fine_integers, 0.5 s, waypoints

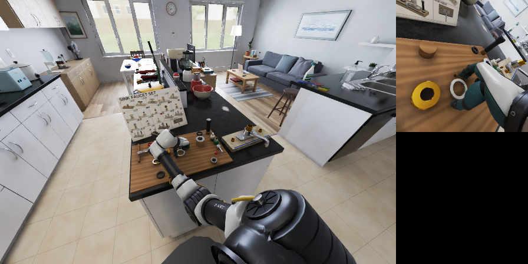R 540 -354 24, 0 -1 -100, 34 -94 1, 69, tips 15 5 124, 23 89 126, 6 89 125, -10 40 67, -21 39 59. Base. Head -42 38. Camera 57 -60 624, 58 -52 -63, -67 -74 0
53988,-35444,2414,30896,5351,-23,6890,1528,470,12449,2320,8858,12573,644,8863,12495,-984,4027,6650,-2100,3895,5915,0,0,0,-7331,6709

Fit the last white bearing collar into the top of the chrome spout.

53959,-35434,2190,30924,5360,-73,5951,1524,850,12457,2395,8269,12591,641,8349,12587,-989,4032,6670,-2157,3911,5853,3,6,3,-7327,6710
